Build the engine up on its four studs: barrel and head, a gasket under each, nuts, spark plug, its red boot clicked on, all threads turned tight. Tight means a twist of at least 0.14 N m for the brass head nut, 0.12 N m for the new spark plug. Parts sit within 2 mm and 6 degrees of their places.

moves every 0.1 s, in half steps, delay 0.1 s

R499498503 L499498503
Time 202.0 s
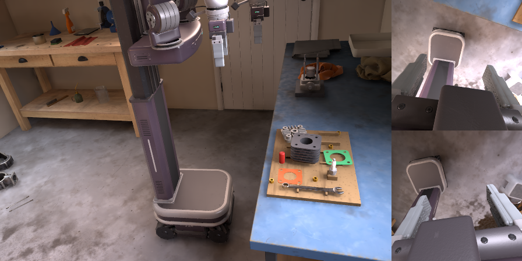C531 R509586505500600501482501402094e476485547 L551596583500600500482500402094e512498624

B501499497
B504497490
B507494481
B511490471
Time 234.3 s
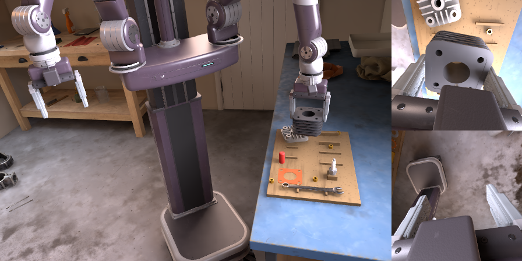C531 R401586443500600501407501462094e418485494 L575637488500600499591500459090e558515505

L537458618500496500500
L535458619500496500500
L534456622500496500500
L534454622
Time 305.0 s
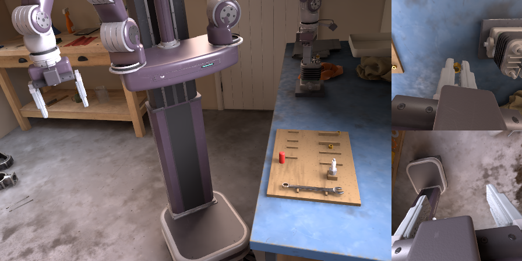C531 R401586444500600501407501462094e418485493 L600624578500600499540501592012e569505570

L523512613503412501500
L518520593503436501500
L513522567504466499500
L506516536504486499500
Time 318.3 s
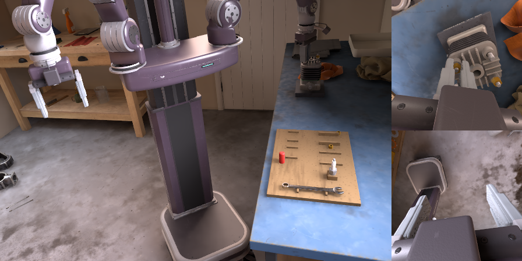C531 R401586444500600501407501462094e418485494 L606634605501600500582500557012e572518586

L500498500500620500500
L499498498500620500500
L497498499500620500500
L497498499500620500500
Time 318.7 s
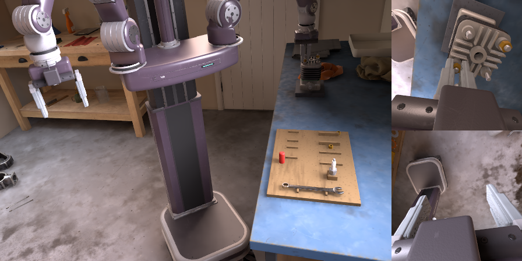C531 R401586444500600501407501462094e418485494 L606634605500600500596500473012e572518586

L497498499500620500500
L497498499500618500500
L497498499500618500500
L496498499500620500500
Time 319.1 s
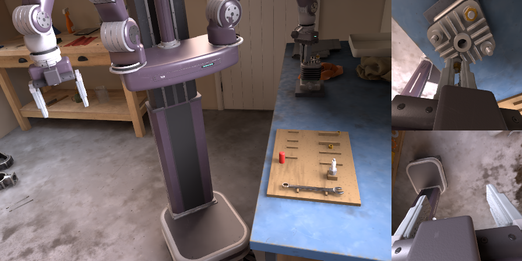C531 R401586444500600501407501462094e418485494 L606634605500600500542500409012e572518586

Re500502500 L496498501500620500500e506496504
L496498501500620500500
L496498501500620500500
L496498501500620500500
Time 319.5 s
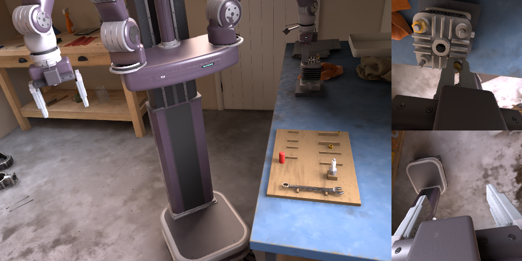C531 R401586444500600501407501462094e418485494 L606634605500600500457500410012e573518587

L496498501500620500500
L497498503500620500500
L497498503500620500500
L497498503502620499500
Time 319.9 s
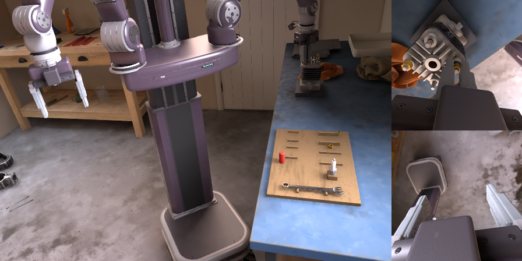C531 R401586443500600501407501462094e418485494 L606634605500600500403500475012e573518587

L499498503502620499500
L499498503500620500500
L499498503500612500500
L499498503499570498500
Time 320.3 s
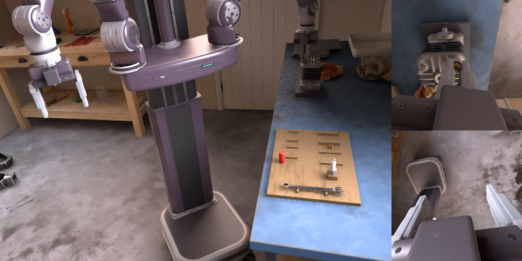C531 R401586444500600501407501462094e418485494 L606634605500600500418500558012e573518587

L499498503499526498500
hold
L499498503502500499500
hold
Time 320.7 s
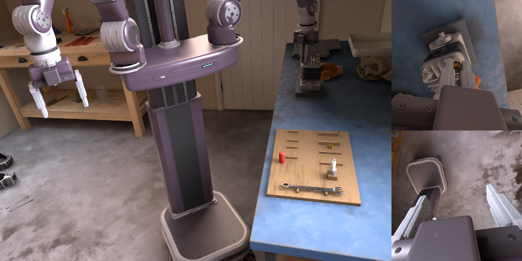C531 R401586444500600501407501462094e418485494 L606634605500600500433500574012e573518587

hold
L499498503500450500510
L499498503500402500508
L499498503500380500500
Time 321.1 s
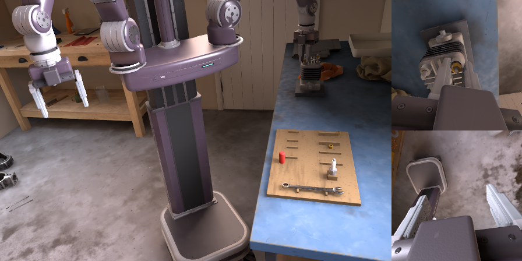C531 R401586444500600501407501462094e418485494 L606634605500600500418500557022e573518587

L500498500502380499500
L499498498503380501500
L499498498500380500500
L500498500500380500500
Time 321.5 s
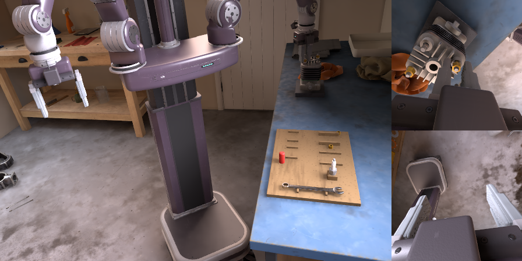C531 R401586444500600501407501462094e418485494 L606634605500600500404500473020e573518587

L498498501500380500500
L497498499500380500500
L497498499500380500500
L499498498500382500500
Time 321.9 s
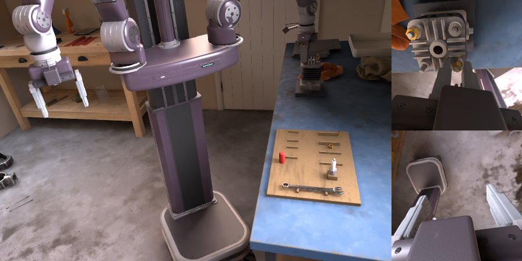C531 R401586444500600501407501462094e418485494 L606634605500600500459500409020e573518587

L500498500500382500500
L500498500500380500500
L497498499500380500500
L497498499500380500500
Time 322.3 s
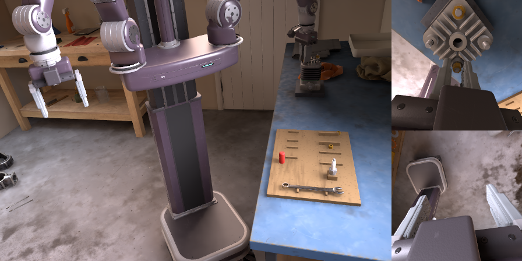C531 R401586444500600501407501462094e418485494 L606634605500600500543500410020e573518586

L497498499500380500500
L500498500499380498500
L500498500499380498500
L500498500500380500500
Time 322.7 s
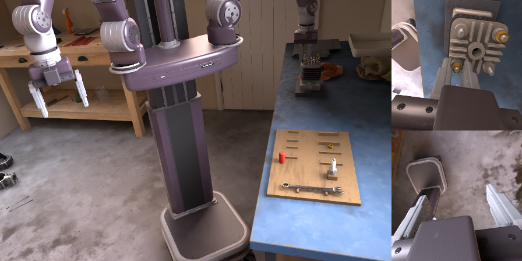C531 R401586444500600501407501462094e418485494 L606634605501600500597499475020e572518586

L497498499500380500500
L497500499500380500500
L497500499500380500500
L499498498500382500500
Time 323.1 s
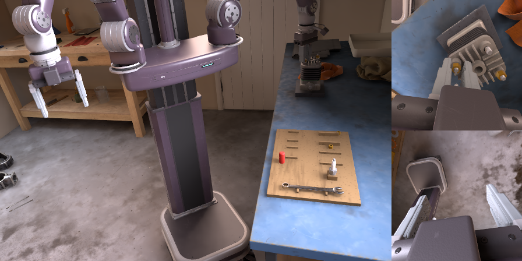C531 R401586444500600501407501462094e418485494 L606634605500600500581500558020e572518586

L500498500500398500480
L500498500500478500500
L500498500500564500500
L500498500500610500500
